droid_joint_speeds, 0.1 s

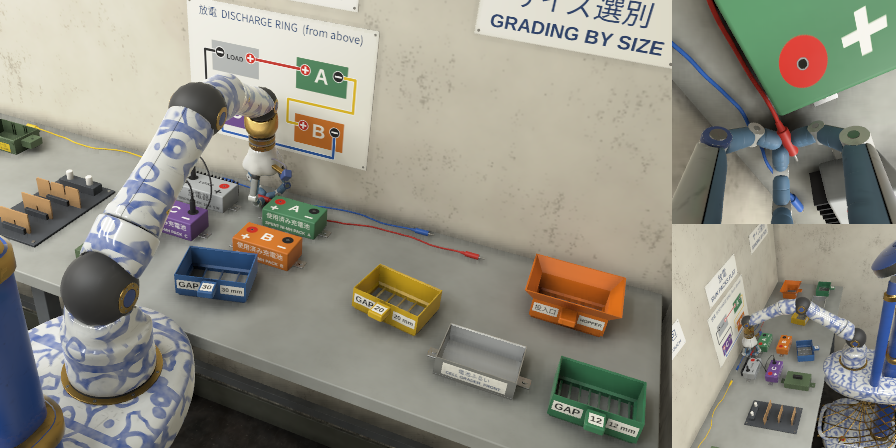R joints 0 52 9 65 -9 60 -114, 662 31 857, 7 0 -100, -55 84 -4, 8, tips 0 -11 130, 14 8 131, -9 1 129. Torso joints 473. Base. Camera -572 -617 1690, 79 30 -54, 39 -92 6

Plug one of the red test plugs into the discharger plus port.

[0.00, -0.08, 0.02, -0.09, 0.01, 0.17, -0.01, 1.00, 0.000, 0.000, 0.000, 0.000, 0.000, 0.000, -0.001, 0.008, 0.011, 0.000, 0.000, 0.000, 0.00]
